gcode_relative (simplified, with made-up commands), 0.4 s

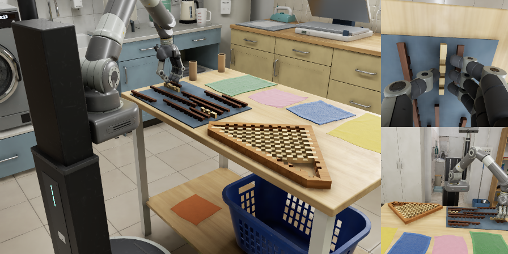R 634 277 59, 7 -1 -100, 99 -15 7, 15, tips 0 -21 175, 30 18 178, 0 18 178, -30 18 178. Base. Camera -572 -1050 612, 65 64 -42, 70 -72 -2

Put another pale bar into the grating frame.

G91 G1 X-2.3 Y0.0 Z-13.1 A0.0 B0.0 C0.0 S15.7
